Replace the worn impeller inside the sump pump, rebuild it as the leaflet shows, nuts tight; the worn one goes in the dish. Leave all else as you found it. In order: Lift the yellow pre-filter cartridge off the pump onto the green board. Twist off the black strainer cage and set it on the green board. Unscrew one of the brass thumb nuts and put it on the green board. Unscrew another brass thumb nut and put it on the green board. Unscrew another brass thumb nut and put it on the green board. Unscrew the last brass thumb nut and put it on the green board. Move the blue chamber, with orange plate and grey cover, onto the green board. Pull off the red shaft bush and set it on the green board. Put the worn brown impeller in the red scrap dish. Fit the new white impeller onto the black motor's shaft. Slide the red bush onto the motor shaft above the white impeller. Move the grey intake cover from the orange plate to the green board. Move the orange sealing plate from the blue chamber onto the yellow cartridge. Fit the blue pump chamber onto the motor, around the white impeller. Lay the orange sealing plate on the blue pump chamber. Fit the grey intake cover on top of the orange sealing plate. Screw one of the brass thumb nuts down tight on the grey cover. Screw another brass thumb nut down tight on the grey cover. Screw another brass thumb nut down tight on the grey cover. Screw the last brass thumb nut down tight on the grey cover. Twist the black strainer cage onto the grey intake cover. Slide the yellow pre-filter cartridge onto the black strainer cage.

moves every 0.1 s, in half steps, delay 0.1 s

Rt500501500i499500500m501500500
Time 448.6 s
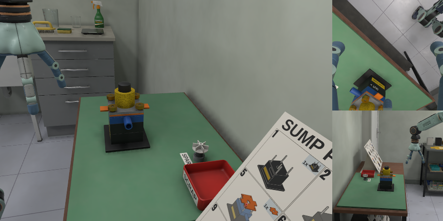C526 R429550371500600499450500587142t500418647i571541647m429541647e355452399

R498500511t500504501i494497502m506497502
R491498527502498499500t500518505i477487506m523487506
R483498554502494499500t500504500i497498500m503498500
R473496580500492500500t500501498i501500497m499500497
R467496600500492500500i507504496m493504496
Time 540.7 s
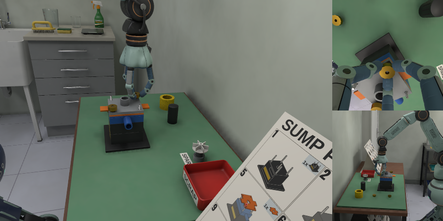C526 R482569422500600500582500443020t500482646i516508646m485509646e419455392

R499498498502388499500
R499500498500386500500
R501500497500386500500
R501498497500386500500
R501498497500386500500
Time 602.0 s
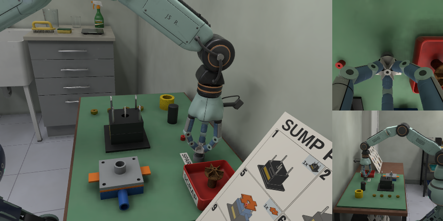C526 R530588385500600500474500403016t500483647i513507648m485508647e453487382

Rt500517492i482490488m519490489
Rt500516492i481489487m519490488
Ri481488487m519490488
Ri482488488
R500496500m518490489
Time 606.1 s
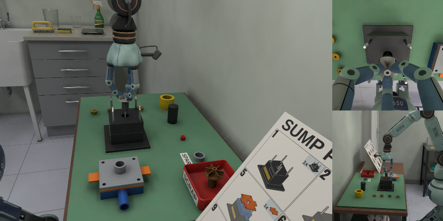C526 R476566410500600500474500403010t500487646i511506646m489506645e411450387

R502546499
R502546499
R502544499
R502538499
R502532499
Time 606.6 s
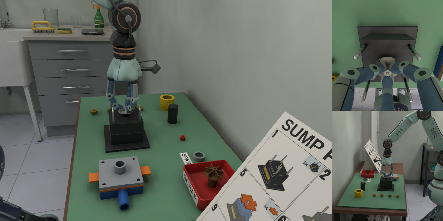C526 R475575410500600500474500403010t500487646i511506646m488506645e416453389

R502528499
R502524499
R502522499i475485482m525486483
hold
R502516499
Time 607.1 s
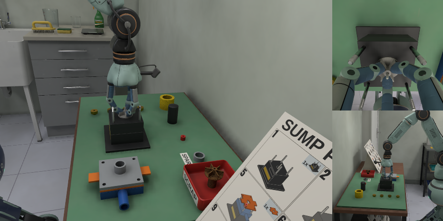C526 R475578410500600500474500403009t500488646i510507646m488506645e418454389

R502510499
R502506499
R502502499
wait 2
Rt500510495i487492492m513493492
R502500499t500501500i499500500m501500500
Rt500498500i502501500m498501500
Rt500496500i503502500m497502500
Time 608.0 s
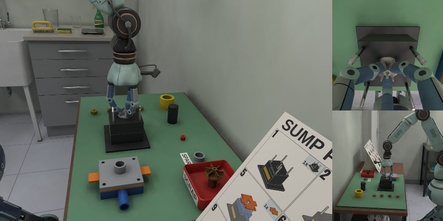C526 R475578410500600500474500403013t500486646i512508646m487507646e418454389

Rt500490500i509505500m492505500
Rt500489500i511506500m491506500
Rt500489500i511505500m491506500
Rt500496500i504502500m493505501
Rt500500501m495504501
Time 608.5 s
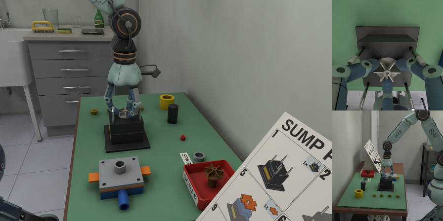C526 R476578410500600500474500403037t500473646i523513646m477513646e418454389

Ri498499501m500500501
Rt500502500m503498500
hold
hold
R500490500m501499500
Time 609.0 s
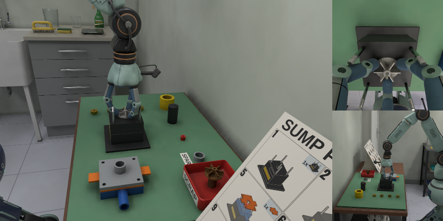C526 R476578410500600500474500403034t500475647i521512647m478513646e418454389

R500478500
R500462500
R503450501i499499499
R510448501500498500500t500505499i492495497m506496498
R524454501500494500500t500502500i499499500m502499500
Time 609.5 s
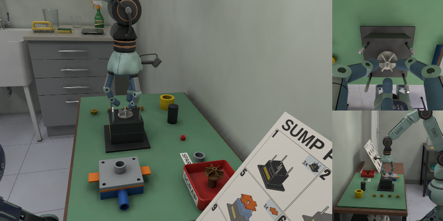C526 R476567410500600500475500403030t500476646i519511646m480512646e413451387

R555472500500490500500t500507498i492495497m508495497
R583492499500488500500t500499501i503502501m499501501
R594512498500486500500
R593528499500486500500t500497501
R587552501500486500500i502501501
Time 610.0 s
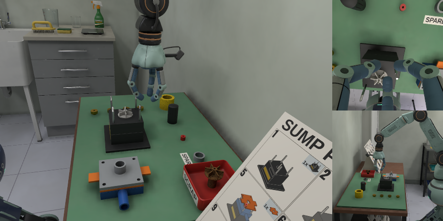C526 R497566410499600500486500401028t500478647i519511646m481511646e426459390

R581574500502486499500
R581588500501488497500
R578588499501488497500
R564572499501488497500
R545552499501492497500
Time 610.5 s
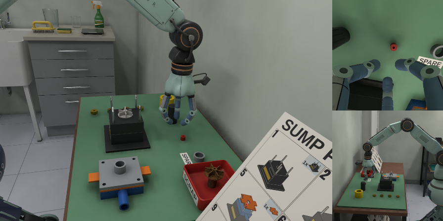C526 R518587410499600500498500400029t500478646i520511647m481511646e446479393

R522526500499496498500
R507508500
hold
hold
R499510498i499499500
R501522497t500504499i495497498m505497498
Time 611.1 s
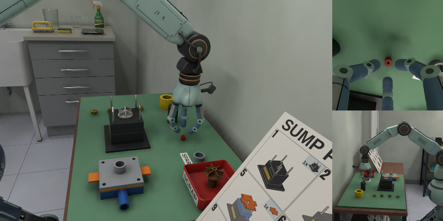C526 R521590410500600500500500400029t500478646i520511647m481511646e449483393

R501530497t500501500i499500500m500499500
R502530499t500503499i496498498m504498498
R500524500t500503501i497499501m502499501
R500516500t500504501i497498501
Rt500504500m502499501
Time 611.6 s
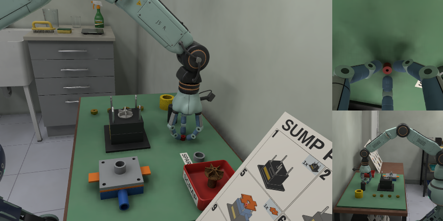C526 R521597410500600500500500400020t500482646i515509646m484509646e451487394

R500502500t500505500i496498500m504498500
Rt500505500i495497500m504498500
Rt500505500m504498500
Rt500501499i498499499m501499499
Rt500504497i494496496m506496496
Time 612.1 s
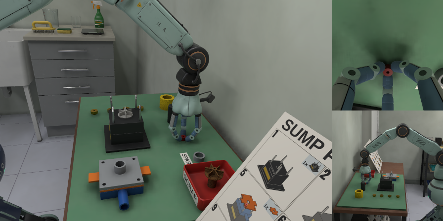C526 R521598410500600500500500400013t500487647i513507648m487508647e451487394

Rt500508496i489494493m510494494
R500494500t500510495i487493492m512493493
R497484499i488493493
R488468500502496499500i489494494
R474450500500494500500
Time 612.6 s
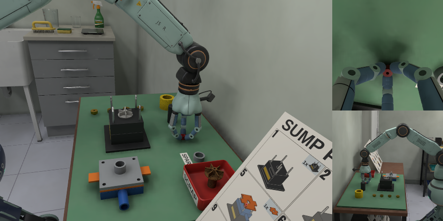C526 R521596410500600500500500400010t500488646i511506646m487507646e451486394

R452432500500490500500m512493493
R432420501500488500500
R423418502500488500500
R418420503499486503500
R416424502499486503500
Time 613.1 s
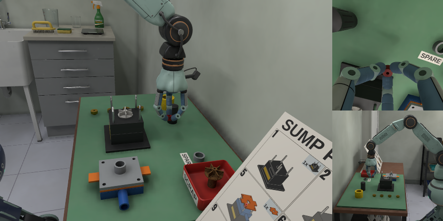C526 R505576410501600500510500401010t500488646i511506646m488507646e432464391

R411430503499486503500
R404448503501486502500
R403472501501488502500
R425500501499490503500
R452520500498492501500
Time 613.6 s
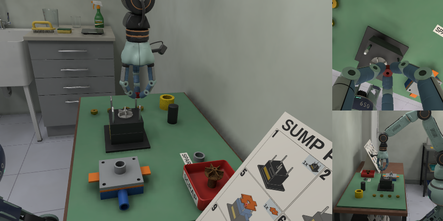C526 R482563410501600501521500402010t500488646i511506646m488507646e414451387

R477522501
R493512500
R500506500
hold
hold
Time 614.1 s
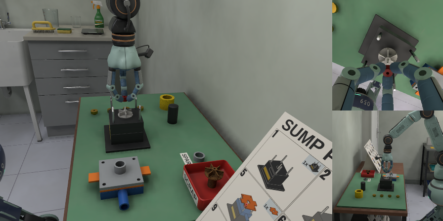C526 R475567410500600500525500403010t500488646i511506646m488507646e411450387

hold
R501510502
R501522502
R501524502
R500518500
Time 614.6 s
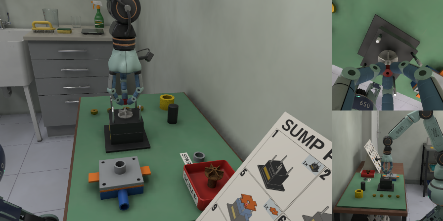C526 R476570410500600500525500403010t500488646i511506646m488507646e413451388

R500514500
R499512498
R500508500
hold
hold
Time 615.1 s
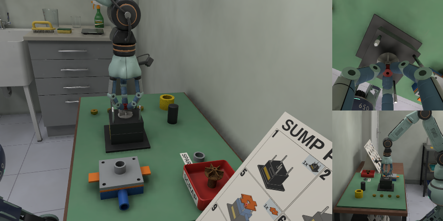C526 R475573410500600500525500403010t500488646i511506646m488507646e415452388

hold
R500508500
R500514500
R500510500
R499504498
hold
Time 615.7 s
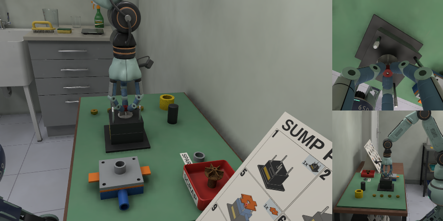C526 R476574410500600500525500403010t500488646i511506646m488507646e416453389

hold
R500502500t500507497i492496496m509495495
Rt500502499i497499499m503498499
R500500500t500499500i501501500m499500500
Rt500497500i503501500m497501500
Rt500495500i504502500m496502500
Rt500493500i506503500m494504500
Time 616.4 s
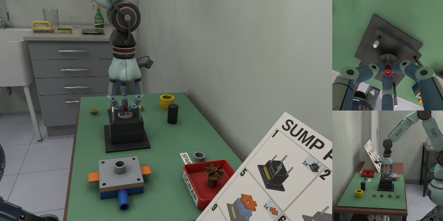C526 R475574410500600500525500403015t500486646i513508646m486508646e416453388

Rm497502500
Ri503502500
hold
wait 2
R500488500
R500474500
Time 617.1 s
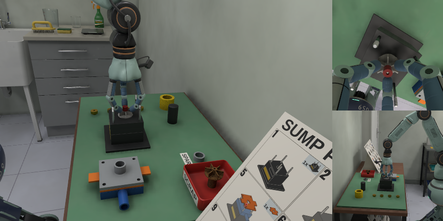C526 R475574410500600500525500403026t500479646i518511646m482510646e416453388

R500458500
R501448497t500493500i506503500m494504500
R501448480
R503456457
R504474436t500491500i508505500m492505500
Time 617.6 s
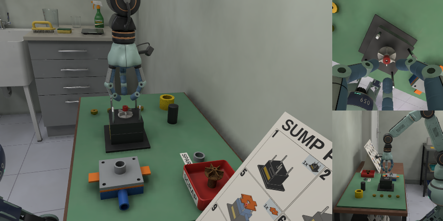C526 R476562407500600500525500403037t500473646i523513646m477513646e408449385

R503492424t500494500i506504500m494503500
R504504419t500488500i511506500m489506500
R506510417t500495500i505503500m495503500
R504518419t500487500i512507500m488507500
R504526421t500494500i505503500m495503500
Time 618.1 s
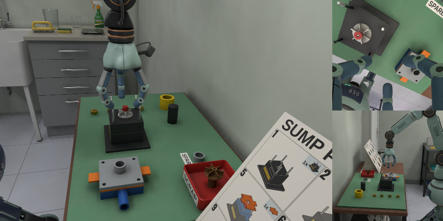C526 R477561386500600501525501403061t500462646i533519646m467519646e408448380

R505536427t500485500i513508500m487508500
R505544430t500495500i505503500m495503500
R502550434t500486500i513508500m487508500
R503554438t500495500i505503500m495503500
R502548451t500485500i513508500m487507500
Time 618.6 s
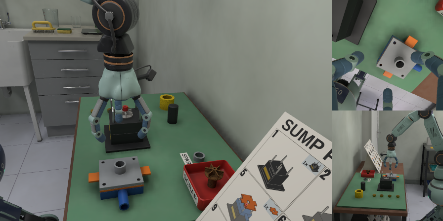C526 R478571368500600501525501403088t500448647i545526647m455526646e414451376

R502538463t500486500i513507500m487507500
R501520480
R500506493
Rt500498500
hold
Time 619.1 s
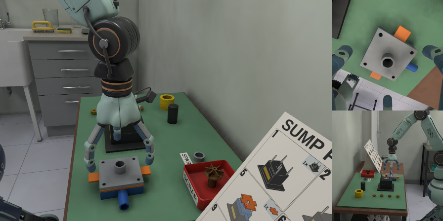C526 R479579360500600500525500403125t500430647i561535647m439535647e420454373

hold
Rt500501500i499500500m501500500
hold
Rt500503500i498499500m502499500
Rt500507501i494496502m507496502
Rt500501500i499499500m502499500
Rt500504501i494496501m506496501
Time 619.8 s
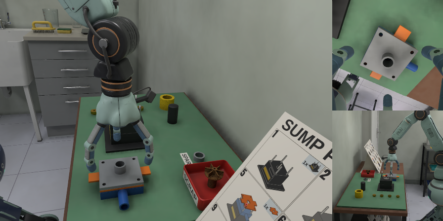C526 R478579360500600500525500403114t500434647i556532648m445532647e420454373

Rt500498499i501501499m499500499
Rt500503500i495497500m505497500
Rt500499499i501501499m499500499
Rt500504500i495497500m505497500
Rt500501500i500500499m501500500
Rt500505500i494497500m506497500
Rt500501500i499500500m501500500
Rt500501500i501501500m498501500
Rt500501500i501500500m498501500
hold
Rt500502500i498499500m502499500
Rt500506500i493496500m507496500
Rt500502500i499499500m501499500
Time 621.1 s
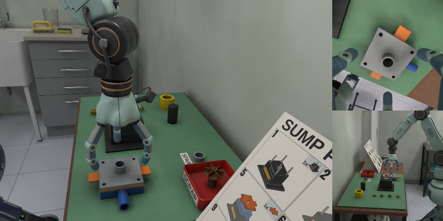C526 R478579360500600500525500403104t500440647i551530647m449530647e420454373

Rt500506500i494497500m505497500
Rt500499500i499500500m501499500
Rt500503500i494497500m506497500
R502502499t500506500i494496500m506496500
Rt500511500i490494500m510494500
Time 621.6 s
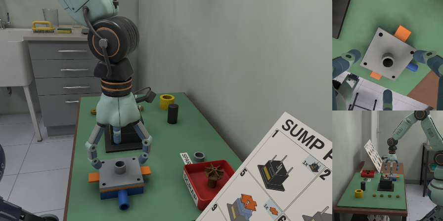C526 R479579360500600500525500403091t500444647i545526647m455526647e420454373

R500500500t500510500i490494500m510494500
Rt500511500i490494500m510494500
Rt500512500i489494500m511494500
Rt500512500i495497500m505497500
Rt500506500i495497500m505497500
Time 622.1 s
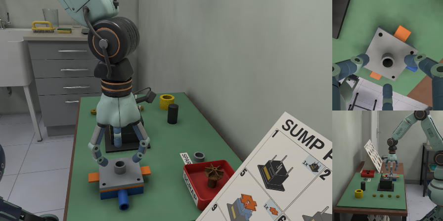C526 R479580360500600500525500403057t500462647i531518647m469518647e420454373

Rt500505500i497498500m504498500
Rt500503499i494496498m506496498
Rt500503500i498499500m502499500
hold
hold
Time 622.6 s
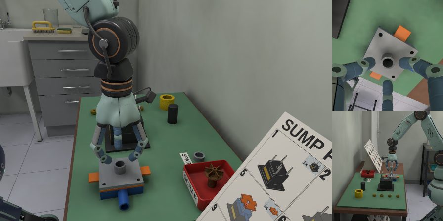C526 R479580360500600500525500403044t500469647i526515646m474515646e420454373

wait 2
R500524500t500501500i499499500m501499500
R499546498t500506500i495497500m505497500
R500542500
R500528500t500506500i495497500m505497500
Rt500506500i495497500m505497500
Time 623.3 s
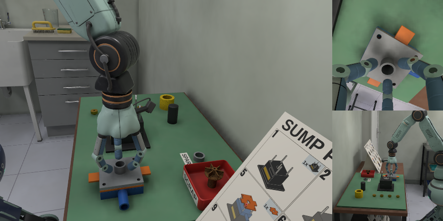C526 R479586360500600500525500403037t500474647i523513647m477513647e425457372

R500504500t500505500i495497500m505497500
Rt500506500i495497500m506497500
Rt500500499i495497500m506497500
Rt500503499i495497498m505497498
Rt500509496i489494494m510494494
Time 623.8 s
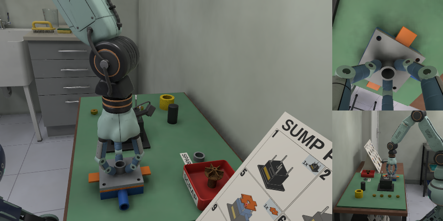C526 R479588360500600500525500403025t500479647i518510648m482510648e426458372

R500500500t500514494i484491490m516491490
R500486500t500514493i483490490m517491490
R500468500
R510464512t500513494
R526468529
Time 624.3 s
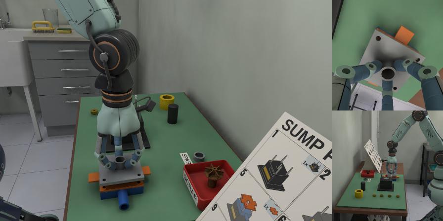C526 R479584360500600500525500403022t500481646i517510647m483509647e424456373

R547484551
R565500570
R575512582
R578516588
R578518588
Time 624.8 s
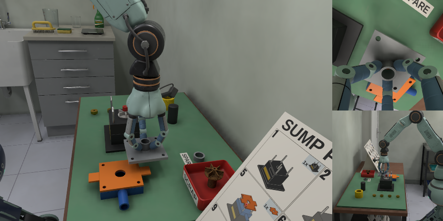C526 R494582377500600499525500403022t500481646i517510647m483509647e429460378

R580518586
R579520585
R576524584
R566530572
R548538552
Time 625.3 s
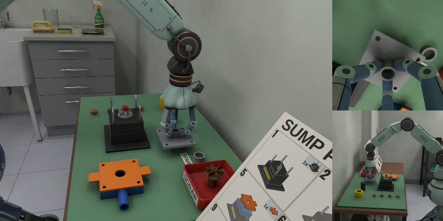C526 R517589403499600499525500403022t500481646i517510647m483509647e446478390

R526536529
R509532511
R501520502
hold
hold
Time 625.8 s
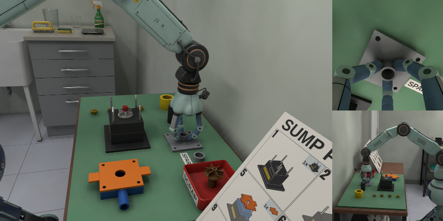C526 R520596407500600500525500403022t500481646i517510647m484509646e450484392

Rt500508497i489494495m511494495
Rt500502499i497498499m503499499
Rt500498500i501501500m499501500
Rt500497500i503502500m497502500
Rt500494500i505503500m494503500
Rt500493500i505503500m493504500
Rt500496500m496502500
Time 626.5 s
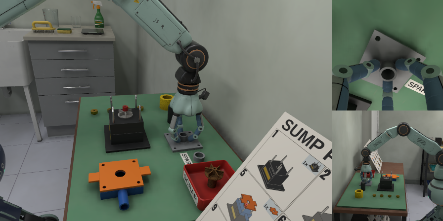C526 R520596406500600500525500403032t500476646i521512647m479512647e450484392

R500498500i501501500
Rt500498500i502501500m498501500
hold
hold
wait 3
R500474500
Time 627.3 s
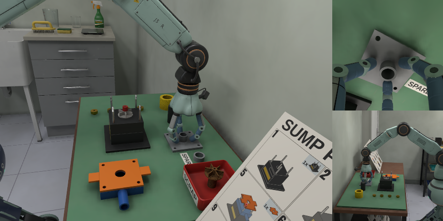C526 R520596406500600500525500403042t500471646i525514647m475514647e450484392

R498446497t500494500i505503500m495503500
R487424484
R473418470
R459418455t500491500i508505500m492505500
R449424443t500495500i505503500m495503500
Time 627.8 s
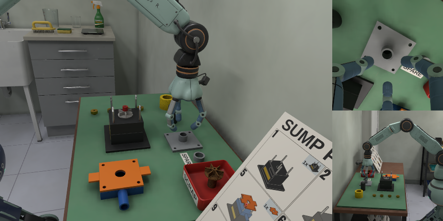C526 R517581403501600500525500403052t500466646i529517647m470517647e444475389

R439440432t500488500i511507500m489506500
R433462426t500496500i504503500m496502500
R432492425t500487500i512507500m488507500
R430520421t500495500i505502499m496503499
R431540423t500485500i513507499m487508499
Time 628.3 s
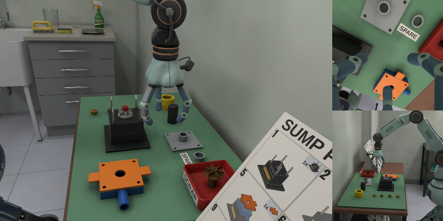C526 R499569383501600500525500403082t500451647i542524647m458524647e426458380

R432550425t500495500i505503500m495503500
R435550430t500485500i513508500m487508500
R440548434t500496500i504503500m496502500
R453538449t500488500i511506500m489506500
R468526466
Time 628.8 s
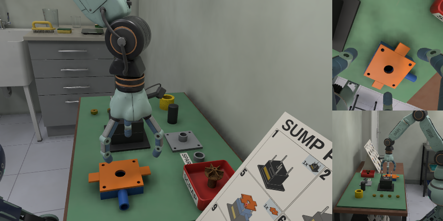C526 R482582363500600501525500403109t500437647i554531647m446531647e423456373

R484514482
hold
hold
hold
R502516499500498500500
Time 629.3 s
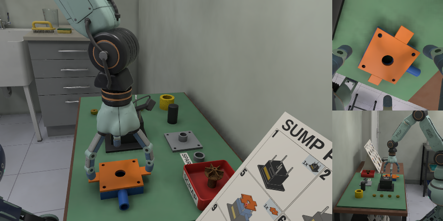C526 R479584360500600500525500403125t500430647i561535647m439535647e423456373

R501534497
R501540497
R500536500t500507500i497498500m503498500
R500522500
R500510500t500505500m503498500
